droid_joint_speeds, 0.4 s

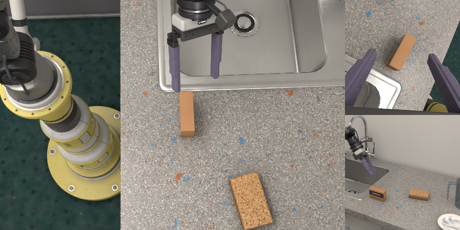R joints -10 5 19 94 -38 73 -93, 382 -74 149, 1 -60 -80, -88 -38 27, 80. Camera 322 -377 915, 1 29 -96, 100 -4 0

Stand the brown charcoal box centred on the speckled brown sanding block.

[-0.15, 0.03, 0.35, 0.19, -0.45, -0.06, 1.52, 0.00]
